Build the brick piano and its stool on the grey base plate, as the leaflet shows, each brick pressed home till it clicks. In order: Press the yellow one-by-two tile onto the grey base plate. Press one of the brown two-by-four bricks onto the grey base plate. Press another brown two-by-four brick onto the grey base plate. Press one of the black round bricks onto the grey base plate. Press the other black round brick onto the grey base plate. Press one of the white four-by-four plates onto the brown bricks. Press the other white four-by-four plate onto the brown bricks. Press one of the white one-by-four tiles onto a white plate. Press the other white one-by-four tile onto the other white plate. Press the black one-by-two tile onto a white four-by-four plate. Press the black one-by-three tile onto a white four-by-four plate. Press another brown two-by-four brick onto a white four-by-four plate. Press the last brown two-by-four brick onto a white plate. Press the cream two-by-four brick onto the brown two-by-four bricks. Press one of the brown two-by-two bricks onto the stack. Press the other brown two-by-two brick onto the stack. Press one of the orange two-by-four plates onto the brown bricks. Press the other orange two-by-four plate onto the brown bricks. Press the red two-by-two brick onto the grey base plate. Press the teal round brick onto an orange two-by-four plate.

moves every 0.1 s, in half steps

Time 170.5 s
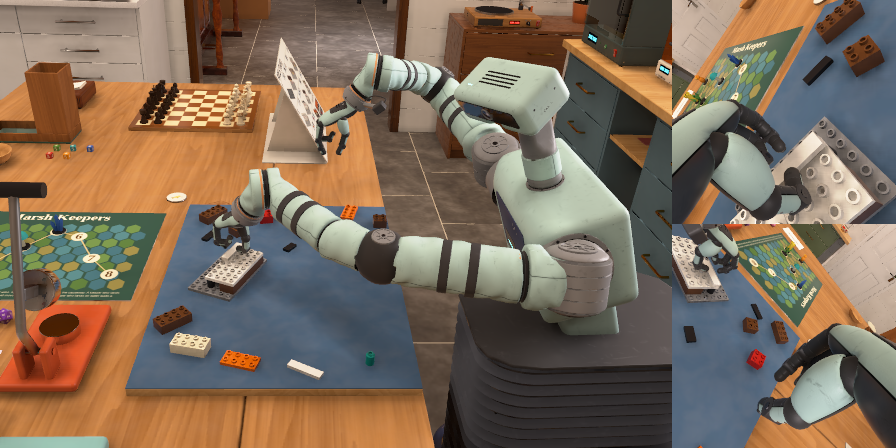C530 R501642581500600500400500498011t513523604i513556605m505537563e569620637 L449679532502600503591499458011t515477590i514444591m505463561e522640468

Lm500500501
Lm500500501
hold
hold
L503496497499500501500t500496500i500505500
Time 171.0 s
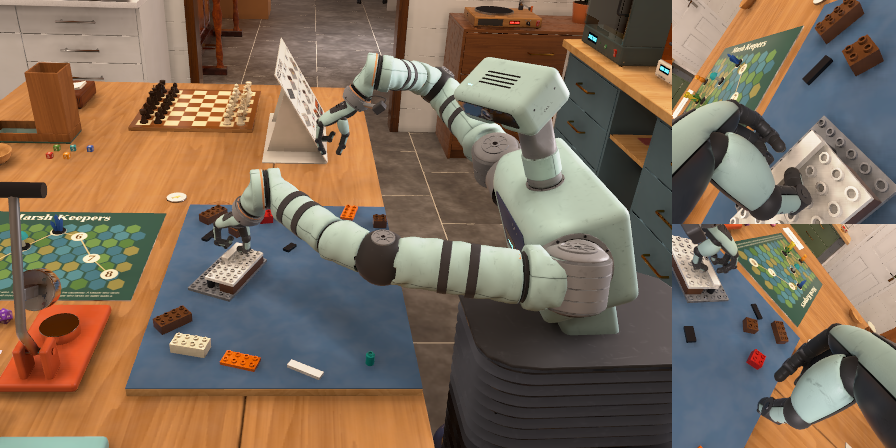C530 R501642581500600500400500498011t513523604i513556605m505537563e569620637 L450679532502600503591499458011t515477590i514444591m505463562e522640467

L500496497496500502500
L501496499496500502500
L504496498497502503500t500498500i501505500
L504500498
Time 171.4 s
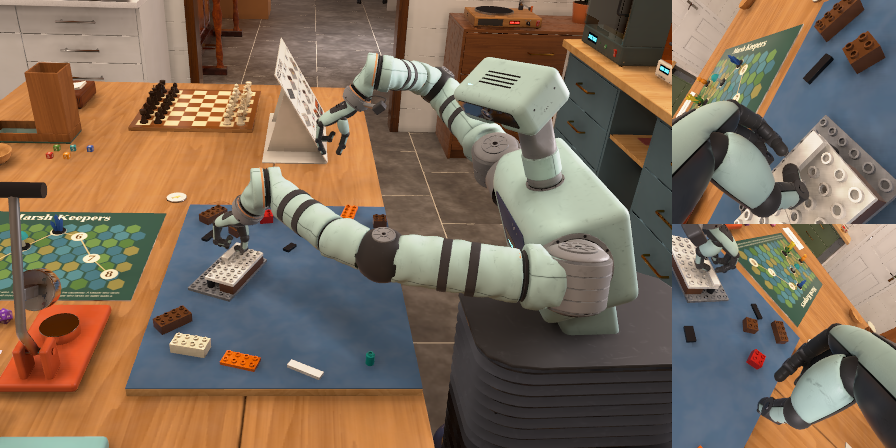C530 R501642581500600500400500498011t513523604i513556605m505537563e569620637 L449679532500600500591500458004t515473590i515450592m505463562e522640468

L504504498t500498500
L504506498
L505508497t500498500
L505512497t500499500i500502500
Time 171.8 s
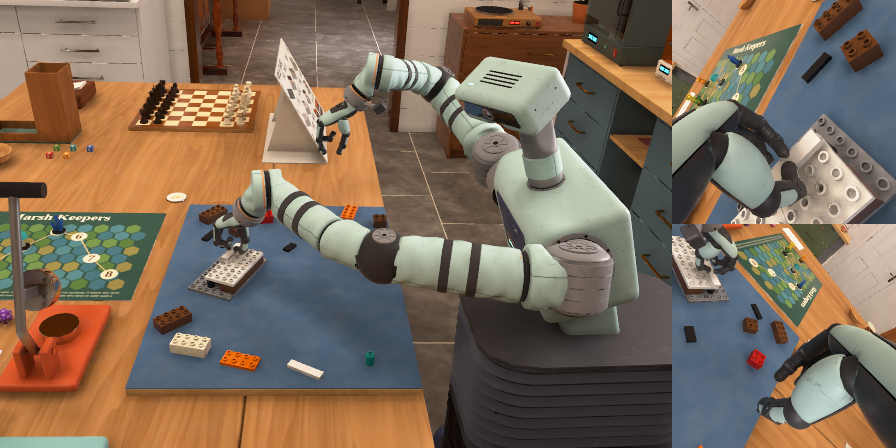C530 R501642581500600500400500498011t513523604i513556605m505537563e569620637 L449680532500600500591500458000t515471589i516452590m505463562e522640468

L503516497t501493497i501508496m500500498
L503518497t502488494i503513493m500500497
L503518497t502488494i502511494
Lt501493498i501506499m500500497
